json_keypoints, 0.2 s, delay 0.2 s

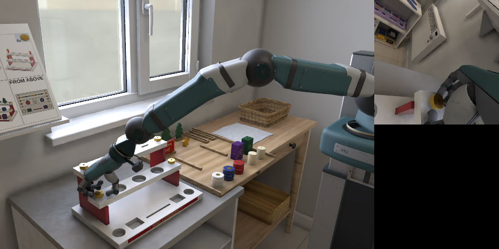R 600 -533 901, -7 -10 -99, 81 -59 1, 19, tips 17 23 106, 17 70 108, 6 44 74. Base. Camera 1045 194 1439, -70 -62 -35, -68 74 3
{"arm": {"points": [608.1, -520.7, 1020.5, 584.7, -521.1, 901.2, 615.9, -544.1, 901.5], "thumb": [16.7, 23.4, 106.2], "index": [16.8, 70.4, 107.5], "middle": [6.3, 44.0, 73.7]}, "base": [0.0, 0.0, 0.000]}

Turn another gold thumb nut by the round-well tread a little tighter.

{"arm": {"points": [609.3, -501.4, 1048.9, 583.7, -508.8, 930.2, 617.0, -529.7, 930.9], "thumb": [16.3, 23.2, 106.0], "index": [16.2, 70.8, 107.5], "middle": [5.7, 44.1, 73.4]}}
